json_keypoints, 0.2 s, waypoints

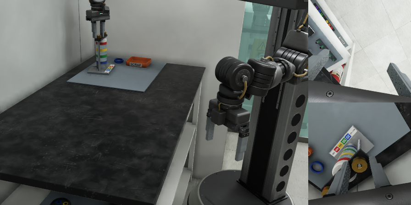R 515 -623 984, 0 0 -100, 95 31 0, 36. L 549 348 880, 0 0 -100, 0 100 0, 110. Base. Camera 1145 935 1348, -49 -78 -39, -86 51 4
{"right": {"points": [515.1, -623.0, 1104.1, 488.6, -631.8, 984.1, 542.0, -614.6, 984.1]}, "left": {"points": [549.2, 347.6, 1000.1, 549.1, 412.7, 880.1, 549.1, 282.7, 880.1]}, "base": [0.0, 0.0, 0.000]}

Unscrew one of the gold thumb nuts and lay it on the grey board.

{"right": {"points": [515.2, -622.3, 1104.1, 496.6, -628.9, 984.1, 534.6, -616.2, 984.1]}, "left": {"points": [548.9, 347.8, 1000.1, 548.9, 412.8, 880.2, 548.9, 282.8, 880.1]}}
